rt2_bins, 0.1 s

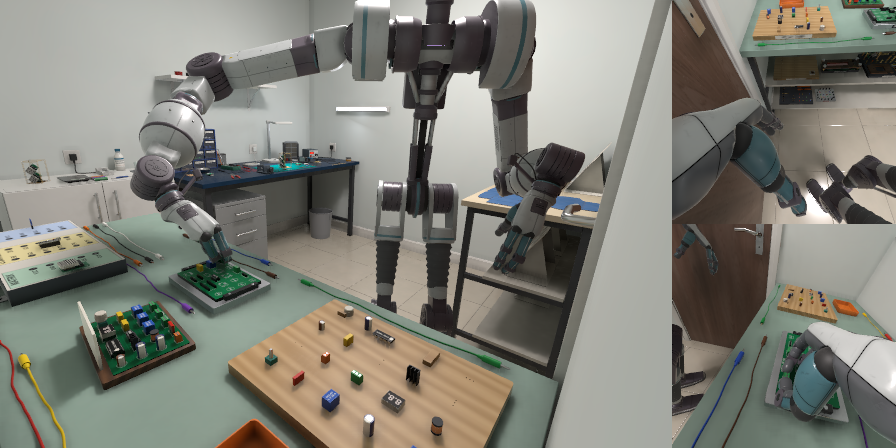R 402 -525 31, -23 26 -94, 68 74 3, 1, tips 24 43 133, 28 73 135, 9 55 78. L 256 187 50, -40 -26 -88, -91 25 34, 119, tips 21 14 152, 30 -130 154, 6 -130 154. Base. Camera 1132 -182 376, -95 -8 -31, -9 100 2

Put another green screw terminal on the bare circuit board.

0 128 128 127 128 128 128 255 128 128 128 128 128 128 128 128 128 128 128 128 128 128 128 0 128 128 128 128 128 128 128 128 128 128 128 128
